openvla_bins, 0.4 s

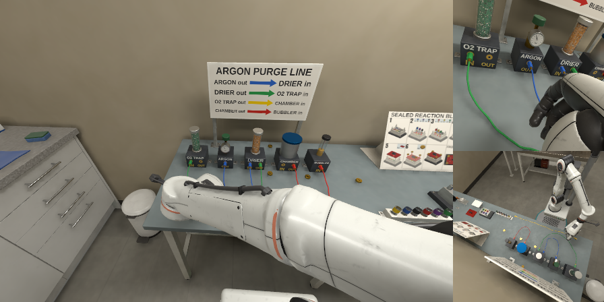R -99 195 668, -20 66 72, 55 -53 64, 24, tips 24 35 155, 24 99 157, 9 62 105, -14 57 94, -30 56 84. Base. Camera 1491, 0 -79 -62

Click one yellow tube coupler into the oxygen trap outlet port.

96 162 116 128 94 101 46 128 128 128 128 128 128 128 128 128 128 128 128 128 128 128 128 128 128
